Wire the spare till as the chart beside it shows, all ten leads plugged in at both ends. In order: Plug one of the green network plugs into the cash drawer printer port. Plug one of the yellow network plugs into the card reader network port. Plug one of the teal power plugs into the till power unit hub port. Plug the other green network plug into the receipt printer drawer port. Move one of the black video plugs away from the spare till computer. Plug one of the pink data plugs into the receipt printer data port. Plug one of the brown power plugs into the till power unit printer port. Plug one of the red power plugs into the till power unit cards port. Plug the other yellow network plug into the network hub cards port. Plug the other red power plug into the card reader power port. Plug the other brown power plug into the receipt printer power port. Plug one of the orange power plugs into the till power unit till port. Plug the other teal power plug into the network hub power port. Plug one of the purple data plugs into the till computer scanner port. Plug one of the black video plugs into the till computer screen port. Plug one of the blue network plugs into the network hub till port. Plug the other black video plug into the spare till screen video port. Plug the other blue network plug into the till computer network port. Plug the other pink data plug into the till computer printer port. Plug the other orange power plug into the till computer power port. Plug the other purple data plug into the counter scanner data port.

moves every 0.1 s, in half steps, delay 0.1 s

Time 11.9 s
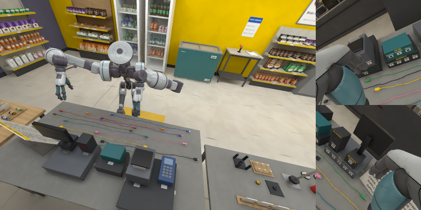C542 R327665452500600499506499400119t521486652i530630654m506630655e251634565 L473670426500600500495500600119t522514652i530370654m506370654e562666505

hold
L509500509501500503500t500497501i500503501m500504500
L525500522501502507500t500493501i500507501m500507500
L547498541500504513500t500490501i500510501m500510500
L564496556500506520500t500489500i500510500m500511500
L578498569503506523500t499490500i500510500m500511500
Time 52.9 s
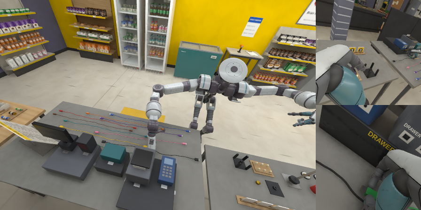C542 R507754375500600500485500401008t524538633i526579635m509554591e518690513 L797668413432564535545500589085t521514652i522371653m508446593e857667524

Rt501498501i500501500m500500501
Ri500499500
Ri500498500
hold
R500500500499502497500
R498500499499502493500
R496500500497502483500
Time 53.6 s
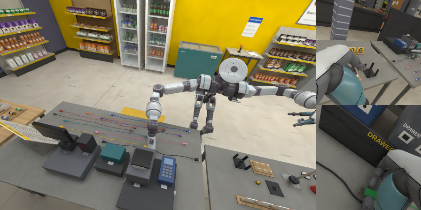C542 R507753375501600500485500401010t525536634i526579635m509555593e518690513 L797668413432564535545500589085t521514652i522371653m508446593e857667524

R496502500496504476500
R495502502495506469500
R495502502494506464500t500501500e500504500
R495502502493506462500
R493502501493506462500t499501500
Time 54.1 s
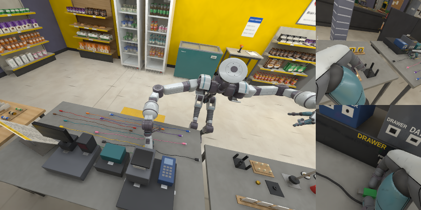C542 R507753375525597495481500402010t525536633i526579635m509555593e518692514 L797668413432564535545500589085t521514652i522371653m508446593e857667524

R493504501493508462500
R495506502491508463500
R496506500491508463500
R496508500490506465500
R496508500491506467500
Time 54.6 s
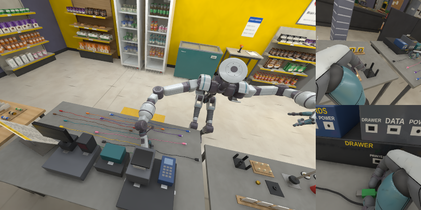C542 R506753375554583486475500403009t524537633i526579635m509554593e519696514 L797667413432564535545500589085t521514652i522371653m508446593e857667524

R496508500493506472500
R497508501495504478500
R500508500497502483500
R500506500
R500506500499500497500t499499500
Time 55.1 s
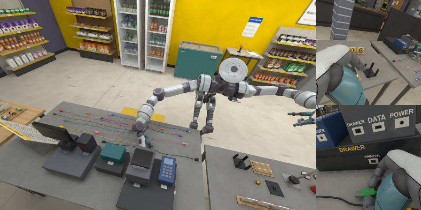C542 R506753375569570480472500404009t525538633i526579635m509554593e520702513 L798668413432564535545500589085t521514652i522371653m508446593e857667524

hold
Rt498499500
R501506498500500500500
Rt499503500i500497500
R502506501t499504500i500495500
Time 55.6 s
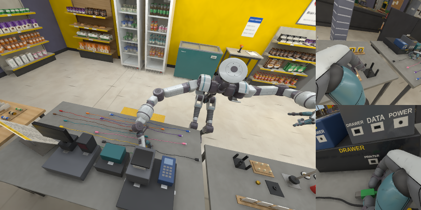C542 R506753374569569479472500404010t525537633i526579635m509554593e520702513 L798668413432564535545500589085t521514652i522371653m508446593e857667524

hold
Rt499503500i500495500
Rt500503499i501496498
Rt501513494i503487493m500500497
Rt502522489i504479488m500499496
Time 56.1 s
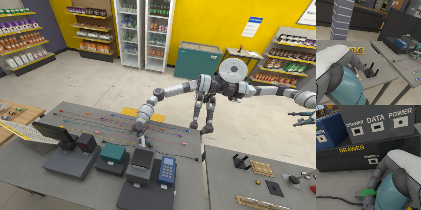C542 R506753375569569479472500404004t525540633i527574635m509554592e520702513 L798668413432564535545500589085t521514652i522371653m508446593e857667524

Rt502523488i504478487m500500496
R500494500500502500500t502523488m500500496
R502478501500504500500i503478487m500500496e493480515
R502466505502512501500t502524488m500500496
R501466512503522503500t502524487m500500496
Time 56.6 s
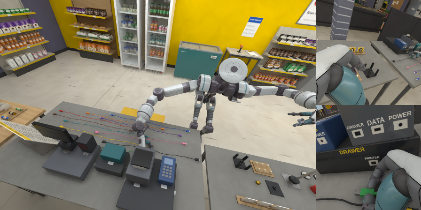C542 R506751374569569478470500405002t525541633i527573635m509554586e519701514 L797668413432564535545500589085t521514652i522371653m508446593e857667524

R501476516503530503500
R503484517503536503500m500500496
R504492515504538502500
R504494515503540503500
R505496513503538503500m500502498
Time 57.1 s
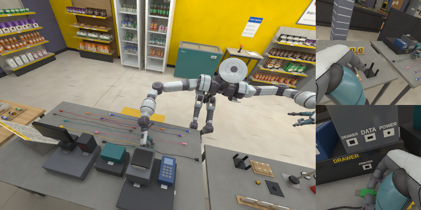C542 R506746378557572460441502419002t524541633i527573636m509554580e516689530 L797668413432564535545500589085t521514652i522371653m508446593e857667524

R504496511503536503500
R504496506504534502500
R502496505504536502500
R503498503505536503500
R502498501505538504500
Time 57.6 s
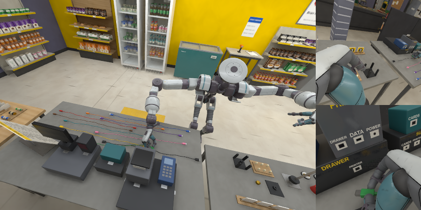C542 R507745379541574447419503441003t524541633i527573636m509556578e515685536 L797668413432564535545500589085t521514652i522371653m508446593e857667524

R501498498505540504500
R501498498503542503500
R500498496505540504500
R502498496505540504500
R503498495505540503500
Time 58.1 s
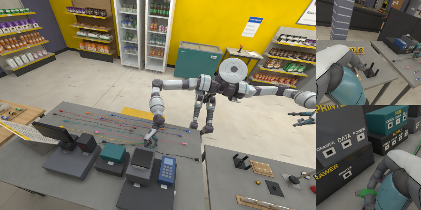C542 R506745378519577439404502472003t524542633i527573636m509556578e515687533 L797668413432564535545500589085t521514652i522371653m508446593e857667524

R502498496505540503500
R503500495505540503500
R502500496505540504500
R503500495505540504500
R503500495507542503500
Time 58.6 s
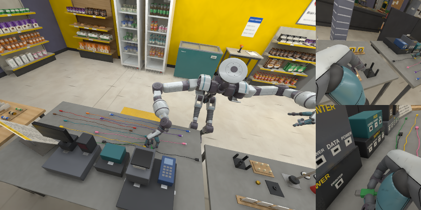C542 R506744378499578438400500502003t524541633i527573636m509556578e516691525 L797668413432564535545500589085t521514652i522371653m508446593e857667524

R502502492507542503500
R500504487507538503500
R498510479505532503500
R495516467504520502500
R493522457504510502500e520516443
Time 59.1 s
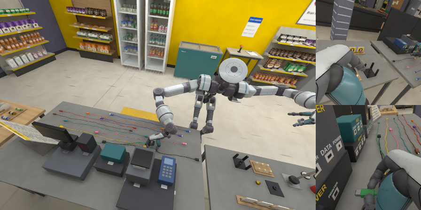C542 R505745375479580444405498532003t524542633i527573636m509556578e520698509 L797668413432564535545500589085t521514652i522371653m508446593e857667524

R492516459
R495508469
R496502485
R498500495
hold
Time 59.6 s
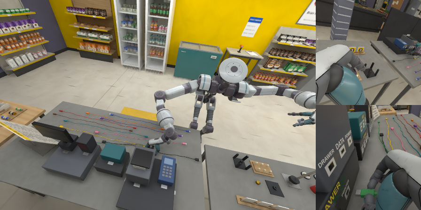C542 R503747367477581445406497535003t524542633i527573636m509556578e523701499 L797668413432564535545500589085t521514652i522371653m508446593e857667524

hold
R500500500498500499500
R501500498495502497500
R501500494491502496500
R501500487
R499500484496500498500
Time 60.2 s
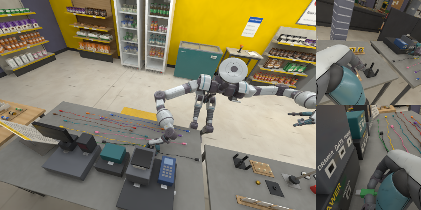C542 R503747366478579442407500536003t524542633i527573636m509556578e523701500 L797668413432564535545500589085t521514652i522371653m508446593e857667524

R498500481
R497500483
R498500486
R498498490
R498498495
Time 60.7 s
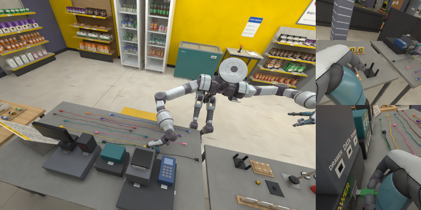C542 R503748362479578442406501535003t524542633i527573636m509556578e524702497 L797668413432564535545500589085t521514652i522371653m508446593e857667524

hold
R499500497
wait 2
R500500496
R500500491
R499500488
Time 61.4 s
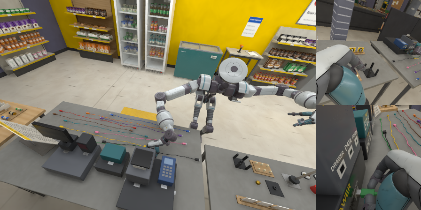C542 R502747362479578442407501536003t524542633i527573636m509556578e525702496 L797668413432564535545500589085t521514652i522371653m508446593e857667524

R498500486
R500502487
R500502485
R499504484
R499502482e505496485
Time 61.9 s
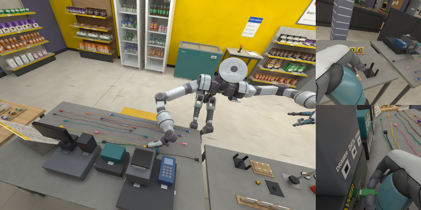C542 R502747360479578442407501536002t522542633i527574636m509556578e526703494 L797667414432564535545500589085t521514652i522371653m508446593e857667524

R498504481
R498504481500500500500
hold
hold
R499504493
R499502497
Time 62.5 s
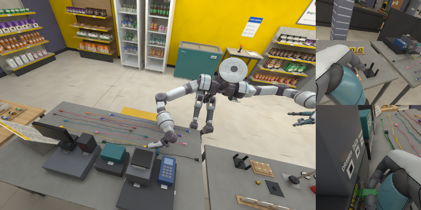C542 R502747358478578441407501536002t521542632i527574636m509556578e526703493 L798667414432564535545500589085t521514652i522371653m508446593e857667524

R499502502
R500502504
R500502504
hold
R501502503
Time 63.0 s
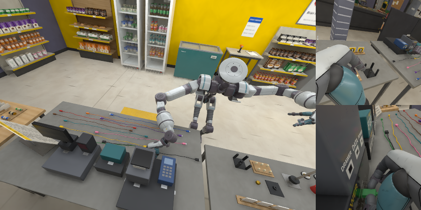C542 R502747359479578441407501536002t522542633i527574636m509556578e526702493 L798668413432564535545500589085t521514652i522371653m508446593e857667525

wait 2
R503502503t503512494i503487493
R504502502t499500500i500499500
Rt500499500i499500500
Rt499499500i499501500
Rt500499500i500501500
R501498503t500499500
R503488503t500495500i500505499m500500501
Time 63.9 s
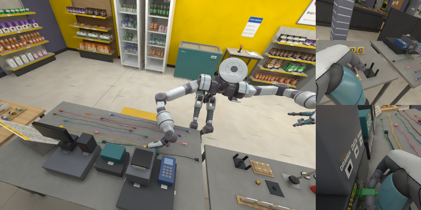C542 R502747359479578442407501536005t522541633i526576637m509556578e526703494 L797668413432564535545500589085t521514652i522371653m508446593e857667524

R503474508t501495500i499506498m500499506
R507458523t501497500m500500507
R510450544t502500500i500501499m500500507e480474539
R515452573i500499500m500500507e471468568
R512460594500496500500m500499506e466466592
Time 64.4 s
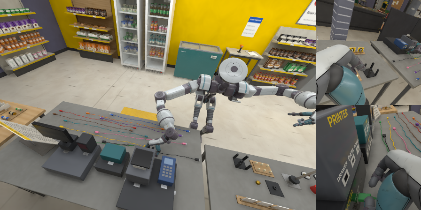C542 R504740363478578441407501536012t523536633i526581635m509556585e523700498 L797668413432564535545500589085t521514652i522371653m508446593e857667524

R500470590498482499500m500499505e466460612
R484480574499468497500i500499500
R472490551497460497500
R470496532497458497500m500500501
R469498519497456497500
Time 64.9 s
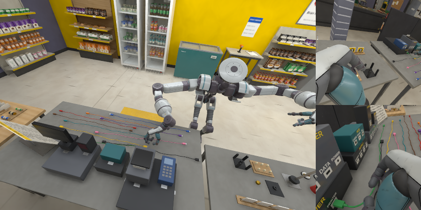C542 R503733382489577437402501518010t524537633i526580635m509554592e516690523 L797667413432564535545500589085t521514652i522371653m508446593e857667524

R466500515497456497500
R464500512495456496500
R464500512495458497500
R465500510495458497500
R465500510495458497500
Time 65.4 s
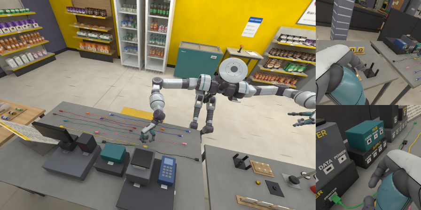C542 R496733386514576436402503482010t524537633i526580635m509554593e515683540 L797668413432564535545500589085t521514652i522371653m508446593e857667525

R465500508495458497500
R465500508495460497500
R465500508495462497500
R466500506496464498500
R469500505496464498500
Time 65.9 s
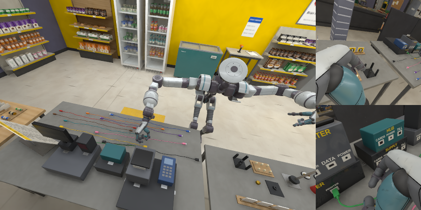C542 R489733388537574443414503449010t524537633i526580635m509554593e515680545 L797668413432564535545500589085t521514652i522371653m508446593e857667524

R472500505496466498500
R471500506496466498500
R470502504496462498500
R470504504495460497500
R472508503495458497500e503532435
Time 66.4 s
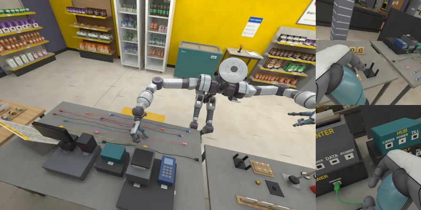C542 R483733391553572456434502425010t524537633i526580635m509554593e515684539 L797668413432564535545500589085t521514652i522371653m508446593e857667524

R475514502496458498500e508536425
R483526499496460498500e512540415
R493540497498466499500e515540419
R504546495498478499500e512528446
R511540496500490500500
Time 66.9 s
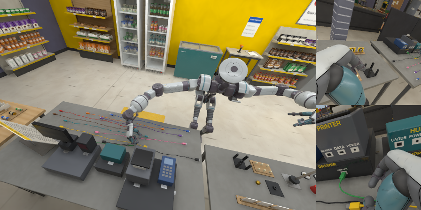C542 R478738392567570473463500407010t524537633i526580635m509554593e517694520 L797668413432564535545500589085t521514652i522371653m508446593e857667524

R509524500
hold
R500502500
hold
hold
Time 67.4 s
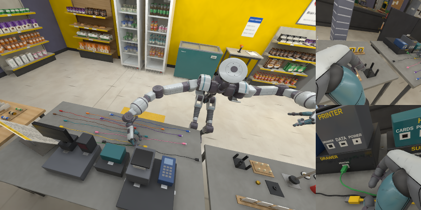C542 R480743391568570476467500405010t524537633i526580635m509554593e518696517 L798668413432564535545500589085t521514652i522371653m508446593e857667524

hold
R518508495
R536516488
R551526484
R552526482
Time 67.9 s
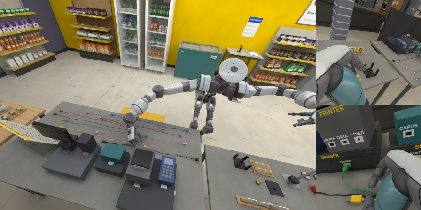C542 R483745390568570477467500405010t524537633i526580635m509554593e518696519 L797668413432564535545500589085t521514652i522371653m508446593e857667524

R543528487
R528522491
R514516502
R507510508
R504508515
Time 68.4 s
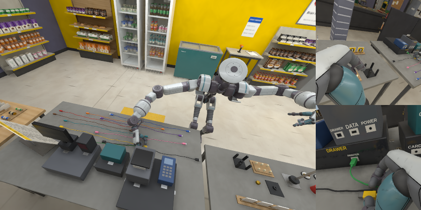C542 R492751387568570477467500405010t524537633i526580635m509554593e518698521 L797668413432564535545500589085t521514652i522371653m508446593e857667524

R502506514
R501508512
R501512507
hold
hold
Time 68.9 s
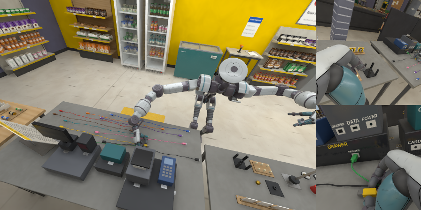C542 R493753390568570476467499406010t524537633i526580635m509554593e517698525 L798668413432564535545500589085t521514652i522371653m508446593e857667524

R500506500
hold
hold
Rt500502500i500497500
Rt500504500i500496500
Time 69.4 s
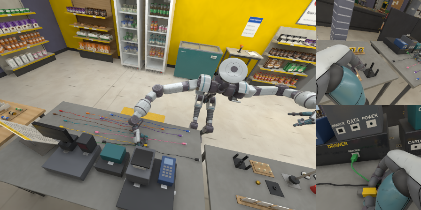C542 R493753390567570476467499405010t524537633i526580635m509555593e517698524 L798668413432564535545500589085t521514652i522371653m508446593e857667524

Ri500496500
Rt500503500i500495500
Rt500499500i500501500
Rt501507497i501492497m500500498
Rt502516492i503484491m500499496
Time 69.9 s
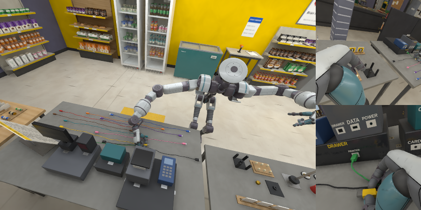C542 R493753390567570476467499405005t524540633i526576635m509555593e517698524 L798668413432564535545500589085t521514652i522371653m508446593e857667524

Rt503523488i504478487
R502494501501502498500t503523488i505478488m500500496
R503476499m500500496
R510458498500510500500m500500496
R523446493502520501500t503524487i505477487m500500496
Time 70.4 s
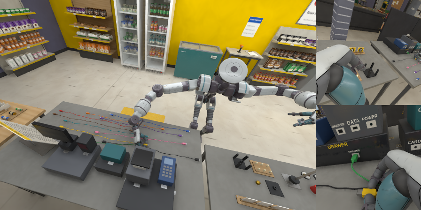C542 R493751390567570476467500406002t524542633i527574635m509554587e517697525 L797668413432564535545500589085t521514652i522371653m508446593e857667524

R535446490504528502500m500500496
R542448486504534502500
R544456485504536502500i505477486m500500496
R544460485503536503500
R542466486503534503500
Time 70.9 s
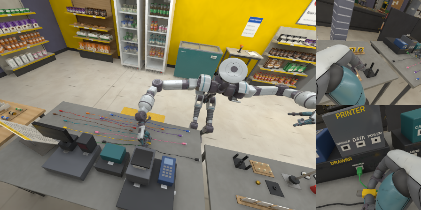C542 R501739387559571463445502416002t524542634i527573636m509554581e515687537 L798668413432564535545500589085t521514652i522371653m508446593e857667524

R539470487503532503500m500502499
R539474487504530502500
R542478484504532502500
R543480482504534502500
R546482481503538503500e499500482
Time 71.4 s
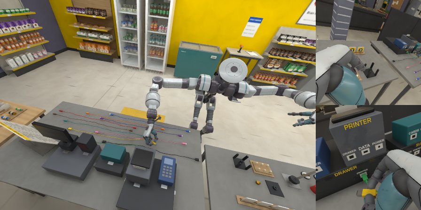C542 R511732383545574450424503435003t524542634i527573636m509556579e515682541 L797668413432564535545500589085t521514652i522371653m508446593e857667524

R546482481503540503500e500506471
R549484481505540504500e500510456
R549488481505538503500
R549488479505538504500
R549490479505540504500
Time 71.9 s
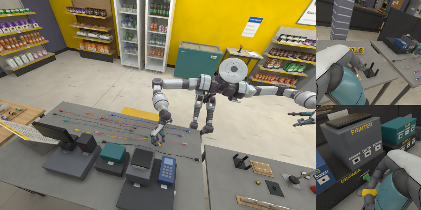C542 R522727378526576440407502463003t524542634i527573636m509556579e515684534 L797668413432564535545500589085t521514652i522371653m508446593e857667524

R549492479505540503500
R549492479505540503500
R549490479507540503500
R550490477507540503500
R550490477507540503500
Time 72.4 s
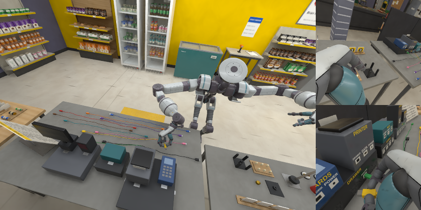C542 R533725373503578437400501496003t524542634i527573636m509556579e518691514 L797668413432564535545500589085t521514652i522371653m508446593e857667524

R552494478507540503500e537518387
R549494474507538503500
R542498466507534503500
R529508461505526503500
R511520457
